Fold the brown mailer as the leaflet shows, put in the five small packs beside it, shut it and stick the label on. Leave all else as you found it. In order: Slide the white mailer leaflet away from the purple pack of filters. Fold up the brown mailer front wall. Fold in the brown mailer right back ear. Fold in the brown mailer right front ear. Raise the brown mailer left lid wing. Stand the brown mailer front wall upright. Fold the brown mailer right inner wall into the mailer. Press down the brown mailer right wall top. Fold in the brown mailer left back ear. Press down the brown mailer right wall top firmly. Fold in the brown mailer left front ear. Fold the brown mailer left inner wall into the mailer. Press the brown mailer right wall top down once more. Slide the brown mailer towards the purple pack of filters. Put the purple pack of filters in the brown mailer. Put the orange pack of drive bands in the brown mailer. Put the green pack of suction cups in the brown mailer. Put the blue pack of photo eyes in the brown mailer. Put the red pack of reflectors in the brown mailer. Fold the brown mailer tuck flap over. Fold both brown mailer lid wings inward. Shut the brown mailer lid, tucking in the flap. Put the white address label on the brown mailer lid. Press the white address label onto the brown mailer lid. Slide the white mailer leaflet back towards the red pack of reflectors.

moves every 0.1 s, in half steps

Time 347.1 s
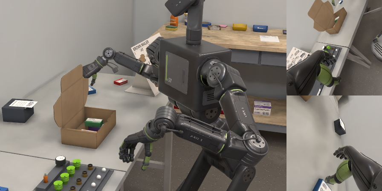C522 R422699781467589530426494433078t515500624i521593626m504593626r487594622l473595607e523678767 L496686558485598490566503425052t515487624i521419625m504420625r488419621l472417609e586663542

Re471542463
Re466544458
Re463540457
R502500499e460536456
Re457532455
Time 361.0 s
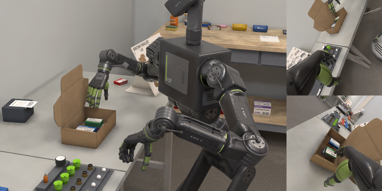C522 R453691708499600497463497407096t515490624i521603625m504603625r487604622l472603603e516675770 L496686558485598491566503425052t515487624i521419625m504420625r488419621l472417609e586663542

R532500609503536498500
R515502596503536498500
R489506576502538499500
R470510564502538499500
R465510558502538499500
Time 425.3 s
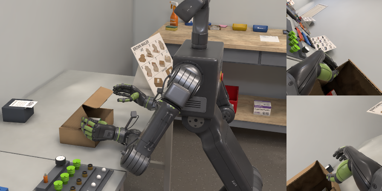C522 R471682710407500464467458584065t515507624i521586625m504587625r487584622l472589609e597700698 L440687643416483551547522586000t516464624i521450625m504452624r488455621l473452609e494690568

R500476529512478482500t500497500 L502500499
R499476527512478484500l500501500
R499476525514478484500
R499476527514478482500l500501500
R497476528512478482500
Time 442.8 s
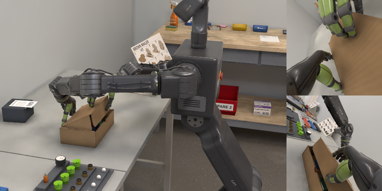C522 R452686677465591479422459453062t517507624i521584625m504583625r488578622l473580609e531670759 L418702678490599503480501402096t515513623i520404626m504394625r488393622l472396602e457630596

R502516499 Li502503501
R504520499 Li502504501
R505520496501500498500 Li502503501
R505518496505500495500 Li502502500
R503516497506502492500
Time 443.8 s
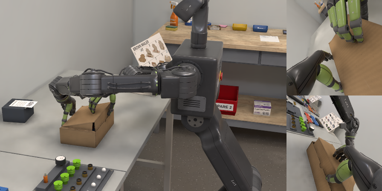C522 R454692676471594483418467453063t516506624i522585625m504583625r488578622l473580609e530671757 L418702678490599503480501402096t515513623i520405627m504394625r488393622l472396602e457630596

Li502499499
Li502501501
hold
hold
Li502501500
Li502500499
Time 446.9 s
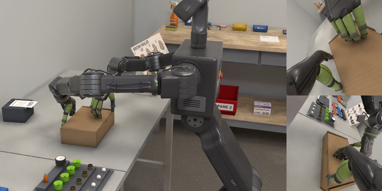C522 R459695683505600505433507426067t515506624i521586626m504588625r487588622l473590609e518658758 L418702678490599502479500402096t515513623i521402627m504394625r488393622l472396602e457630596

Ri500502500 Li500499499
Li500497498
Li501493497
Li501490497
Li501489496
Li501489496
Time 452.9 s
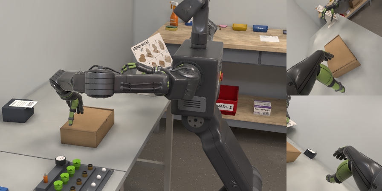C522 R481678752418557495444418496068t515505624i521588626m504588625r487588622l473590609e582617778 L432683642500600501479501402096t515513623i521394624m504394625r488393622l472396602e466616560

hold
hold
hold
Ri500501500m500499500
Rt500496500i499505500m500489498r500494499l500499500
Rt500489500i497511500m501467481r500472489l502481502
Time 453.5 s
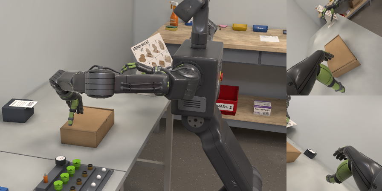C522 R481678752418557495444418496068t515504624i520591626m504581624r487584621l473589609e582617778 L432683642500600501479501402096t515513623i521394624m504394625r488393622l472396602e466616559

Rt500485499i495512499m502460463r502454466l506457490
Rt500487499i495511498m502470459r503461452l507450464
Rt500492499i497507498m501488472r502481462l503471452
Rl501493463
Rm500499494r500500495l499503486
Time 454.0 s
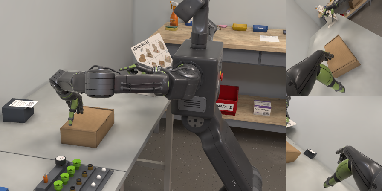C522 R481678752418557495444418496072t515488623i515606624m506544578r490539571l479538562e582617778 L432683642500600501479501402096t515513623i521394624m504394625r488393622l472396602e466616559

Rm500500496r500500495l500501495
R494498493t500516502i500489502r500501495
R482498486t500517502
R479498485t500514501i500485501
R489498491t500509500i500489500
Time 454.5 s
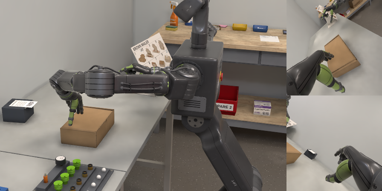C522 R478678750418557495444418496048t515504625i515591626m506544575r490540566l478539559e582621778 L432683642500600501479501402096t515513623i521394624m504394625r488393622l472396602e466616559

Rt500510500i500489500
Rt500511500i500489500
Rt500510500i500489500
Rt500508500i500489500
Rt500507500i500495500
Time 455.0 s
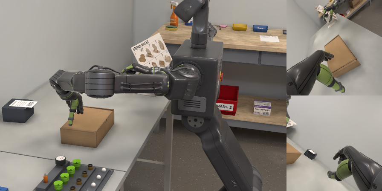C522 R478678749418557495444418496025t515519625i515574626m506543575r490540566l478539559e582622778 L432683642500600501479501402096t515513623i521394624m504394625r488393622l472396602e466616559

Rt500502500i500496500 B500499503
Rt500500499 B501497513
Rt500504499i500492499m500500499r500500499 B502495527
Rt500501500i500498500r500500499 L500498500 B503493540
R500498500t500505499i500495499 B504491550
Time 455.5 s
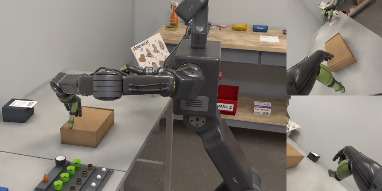C522 R468678744419557487444418491019t515522624i515569625m506543574r490540566l478539559e572622782 L433683633500600501488501401096t515513623i521394624m504394625r488393622l472396602e472616555

Rt499500500i500502500m500500501r500500501 B505488559
Rt500499500 B505487567
Rt500498500 B506486573
Rt500499500 B506486576
B506486576
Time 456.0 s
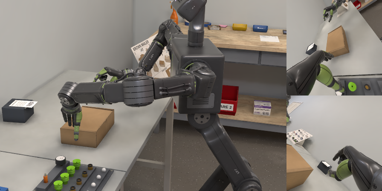C522 R444678724425557466448418477020t515522624i516571625m506543575r490540566l478539559e535622788 L439683608500600501515501401096t515513623i521394624m504394625r488393622l472396602e496616543

B506486574
B506487569
B505488562
B504490553
B504492543
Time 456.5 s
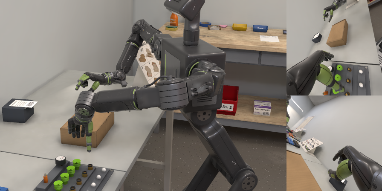C522 R427678702435557450455418465020t515522624i516571625m506543575r490540567l478539559e500622785 L449683588500600501538501407096t515513623i521394624m504394625r488393622l472396602e522616538

B503494531
B501497518
hold
hold
hold
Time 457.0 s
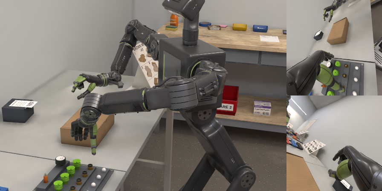C522 R425678697437557447457418463020t515522624i516571625m506543575r490540567l478539559e491621782 L452683584499600501542501409096t515513623i521394624m504394625r488393622l472396602e529616537

hold
hold
hold
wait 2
R503498499
R496500499502500501500
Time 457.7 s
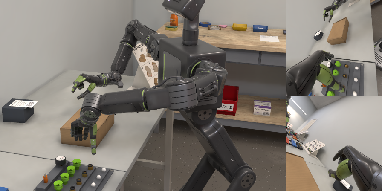C522 R425678697437557447457418463020t515522624i516571625m506543575r490540567l478539559e491622782 L452683584500600501542501409096t515513623i521394624m504394625r488393622l472396602e529616538

R484504498506502502500
R467508496510502502500
R453510495514504503500
R441510497516504504500
R431510501518506503500
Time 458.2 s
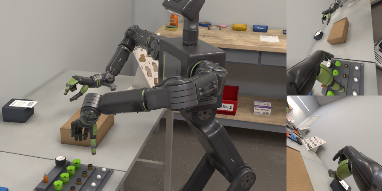C522 R414681696435560454458421456020t515522624i516571625m506543575r490540567l478539559e490630782 L452683584500600501542501409096t515513623i521394624m504394625r488393622l472396602e529616538

R422508506519508501500e497568492
R420506512515508499500e500578489
R420506525512506496500e500582483
R423498532510504495500e503580480
R434500543505504493500e508582475
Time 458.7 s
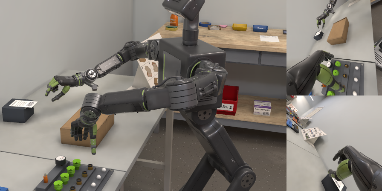C522 R392684701434567466454428448020t515522624i516571625m506543575r490540567l478539559e490650778 L452683584500600501542501409096t515513623i521394624m504394625r488393622l472396602e529616538

R447502553498502493500e511582472
R462504560494500493500
R477504560489496496500
R491508561485494499500
R503514559482494502500
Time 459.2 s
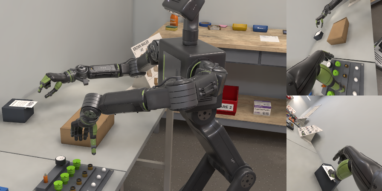C522 R382685716438567459451427453020t515522624i516571625m506543575r490540567l478539559e494672769 L452683584500600501542501409096t515513623i521394624m504394625r488393622l472396602e529616538

R510514553481496504500
R515512549483496504500
R517510539487496506500
R518510531489498506500
R514506520492500505500
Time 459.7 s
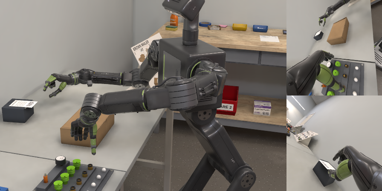C522 R385689728437558448456418462020t515522624i516571625m506543575r490540567l478539559e498682763 L452683584500600501542501409096t515513623i521394624m504394625r488393622l472396602e529616538

R507502509495500502500
R504498501e497506490
hold
hold
hold
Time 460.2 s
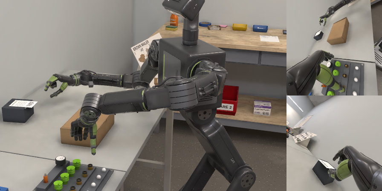C522 R385689729437556447457417464020t515522624i516571625m506543575r490540567l478539559e499683761 L452683584500600501542501409096t515513623i521394624m504394625r488393622l472396602e529616538

R488514487
R473532477
R464538471
R464536471
R470520478
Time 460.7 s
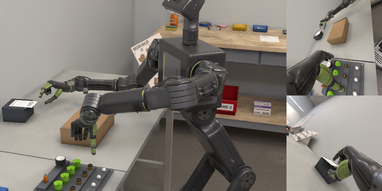C522 R378697724437556447457417464020t515522624i516571625m506543575r490540567l478539559e491685754 L452683584500600501542501409096t515513623i521394624m504394625r488393622l472396602e529616538

R474506484
R473500485
R474500484
R474500484
R475500486
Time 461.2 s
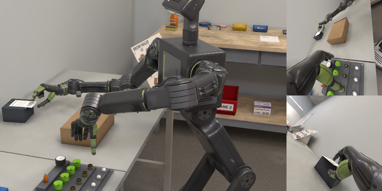C522 R370699719437556447457417464020t515522624i516571625m506543575r490540567l478539559e482684748 L452683584500600501542501409096t515513623i521394624m504394625r488393622l472396602e529616538

R487498490
hold
hold
hold
hold
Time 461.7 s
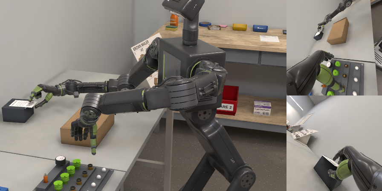C522 R368699718437556447457417464020t515522624i516571625m506543575r490540567l478539559e480683747 L452683584500600501542501409096t515513623i521394624m504394625r488393622l472396602e529616537

hold
Rt500505500i499496500
hold
Ri500495500
Rt500504500i500495500
Ri500495500
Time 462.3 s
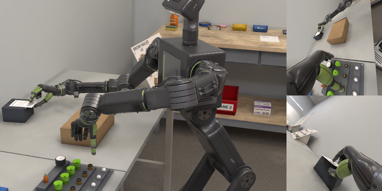C522 R368699718437556447457417464011t515528624i515565626m506543575r490540567l478539559e480683747 L452683584500600501542501409096t515513623i521394624m504394625r488393622l472396602e529616538

Rt500503500i500495500
Rt500503500i501495500
Rt500504500i501495500
Ri501494500
Rt500504500i500500499
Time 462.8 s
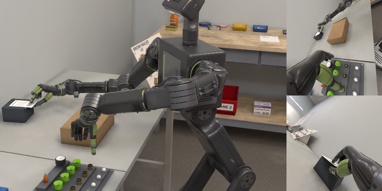C522 R368699718437556447457417464004t515533624i516559626m506543575r490540567l478539559e480683747 L452683584500600501542501409096t515513623i521394624m504394625r488393622l472396602e529616538

Rt500504500
Rt500504500
Rt500504500
Rt499504500i499501500
Rt499504500i499502500
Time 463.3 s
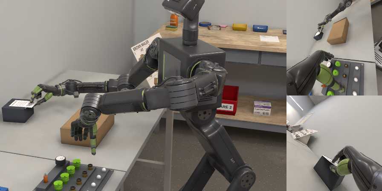C522 R368699718437556447457417464000t515539624i516561625m506543575r490540567l478539559e480683747 L452683584500600501542501409096t515513623i521394624m504394625r488393622l472396602e529616538

Rt500504500
Rt501504500
Rt501504498i501496499m500500499r500500499
Rt501508496i502490497m500500497r500500497l501501498
Rt501511495i502486496
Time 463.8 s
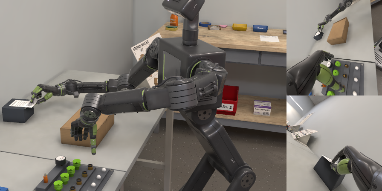C522 R368699718437556447457417464000t516545622i516559624m506544573r490540565l479539558e480683747 L452683584500600501542501409096t515513623i521394624m504394625r488393622l472396602e529616538

Rm500500497r500500497l501501497
Rm500500497r500500497
Rm500500497r500500497l500500498
Rm500500497r500500497l500500498
Rm500500497r500500497l500500498
Rm500500497l500501498
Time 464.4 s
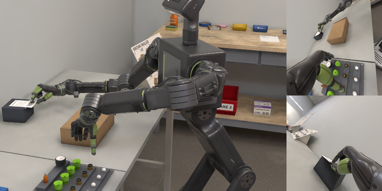C522 R368699718437556447457417464000t515546622i516558625m506544567r490540559l479540554e480683747 L452683584500600501542501409096t515513623i521394624m504394625r488393622l472396602e529616538

Rm500500497r500501497l500501498
Rm500500497l500501498
Rm500500497l500501498
Rr500501499
Rm500501498
Rr500501499
Rr499501499
hold
Rr500501499
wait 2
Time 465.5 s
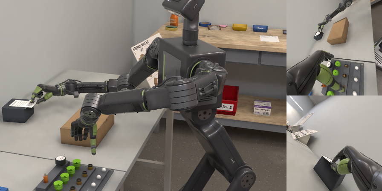C522 R368699718437556447457417464000t515546622i516558625m506545563r490543556l478542551e480683747 L452683584500600501542501409096t515513623i521394624m504394625r488393622l472396602e529616538

R504492501
R504484500
R506480500
R509478499t502508497
R513468501
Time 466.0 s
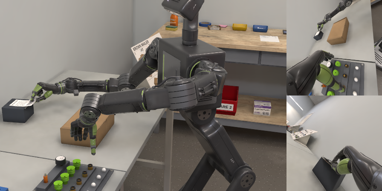C522 R368696718437556447457417464000t515546622i516557624m506545563r490543556l478542551e482683749 L452683584500600501542501409096t515513623i521394624m504394625r488393622l472396602e529616537

R513462499
R511462498t501503499i501495498
R512462496t501500500i500498499
R521456495m500500501r500500501l501500501e517496522
R530448494499498502500m500500502l501499501
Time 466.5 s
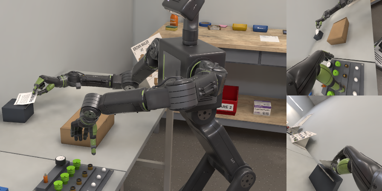C522 R372686718437556447457417464000t516545622i516557624m506545563r490543556l478542551e486681755 L452683584500600501542501409096t515513623i521394624m504394625r488393622l472396602e529616538

R534444494r500500502
R533446493
R521468495l500500501
Rm500499501
hold
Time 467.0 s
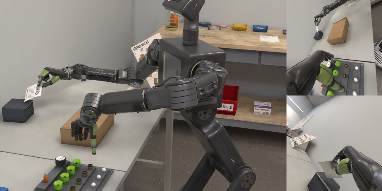C522 R378677717437556446457417464000t516545623i516558624m506545565r490543558l478541553e491678762 L452683584500600501542501409096t515513623i521394624m504394625r488393622l472396602e529616538

R501496498
R508494497
R531482480500496500500
R555472459499490502500
R564468450499488502500
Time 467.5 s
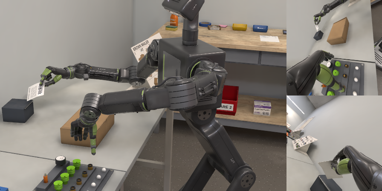C522 R384674713438555444459417463000t516545623i516558624m506544565r490543558l478541553e494678764 L452683584500600501542501409096t515513623i521394624m504394625r488393622l472396602e529616538

R567468449499488502500t500502499
R566466451499488502500
R563468447499488502500t500501500e523488518
R559480435497486501500e514496508
R555492425497484501500e504502500
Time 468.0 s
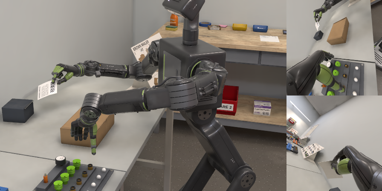C522 R401667698444554437465416459000t515545623i516558624m506544565r490543558l478541553e501674770 L452683584500600501542501409096t515513623i521394624m504394625r488393622l472396602e529616538

R553498420500484500500i500498500e497504497
R551498417499486502500e493504495
R553498420497486501500
R553496420497484501500t501503499
R552496421497484501500
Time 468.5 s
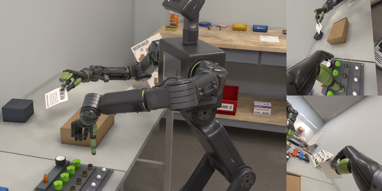C522 R415666676453553429471415456000t515545623i516558625m506544565r490543558l478541553e499674769 L452683584500600501542501409096t515513623i521394624m504394625r488393622l472396602e529616538

R553498420499484502500i500497499
R553498420499484502500
R550498421497486501500
R551498419497486501500t501505498i501495498m500501499l500500499
R553496420497484501500t501506498i501494498r499500499
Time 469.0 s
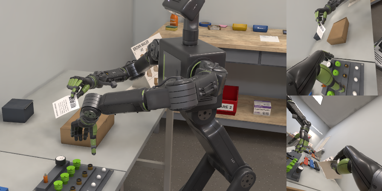C522 R429667653463551422478414454000t516545623i516557624m506544565r490543558l478541553e489671767 L452683584500600501542501409096t515513623i521394624m504394625r488393622l472396602e529616538

R553496420497484501500t501508497i501493497m500501498r499500498
R548498426499486502500t501509497i501491497l500501499
R530498456t501510496i502490496
R513496484
R504498500t501507497i502492497
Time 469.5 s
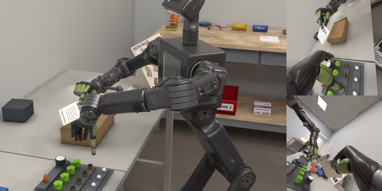C522 R439666639470550419483414453000t516546623i516557624m506545563r489543556l478542551e478667762 L452683583500600501542501409096t515513623i521394624m504394625r488393622l472396602e529616538

Rt500503499i500496499
Rt500501500i500498500
Rm500500501r500500501l501499501
Rt500502499 B499501493
Rt500503499i500496499m500499502 B499504481
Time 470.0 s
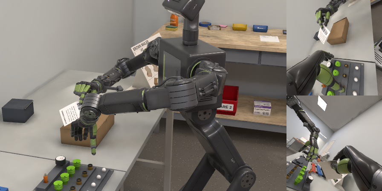C522 R439667639470550419483414453000t516545623i516558625m506545563r489543557l478541552e479667762 L452683584500600501542501409096t515513623i521394624m504394625r488393622l472396602e528616538

Rr500500501 B498506468
B497508456
B496510446
Rt501504499 B495513436
B494514430
